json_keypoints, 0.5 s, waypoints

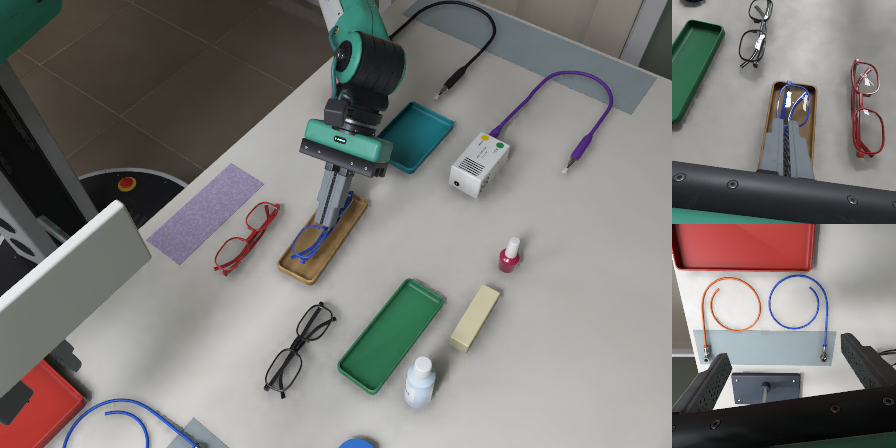R 557 -414 190, 0 0 -100, 0 100 0, 110. L 654 -13 54, 2 -71 -70, -99 7 -10, 3. Camera 917 -439 756, -29 49 -82, 89 45 -4
{"right": {"points": [556.9, -413.8, 310.3, 556.6, -478.6, 190.1, 556.6, -348.6, 190.4]}, "left": {"points": [651.5, 72.6, 138.4, 642.6, -11.7, 52.7, 665.4, -13.4, 55.0]}}

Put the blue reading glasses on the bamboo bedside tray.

{"right": {"points": [557.0, -413.2, 310.2, 556.6, -478.0, 190.1, 556.6, -348.0, 190.3]}, "left": {"points": [650.9, 74.0, 121.9, 641.4, -10.6, 36.5, 665.7, -12.4, 39.0]}}
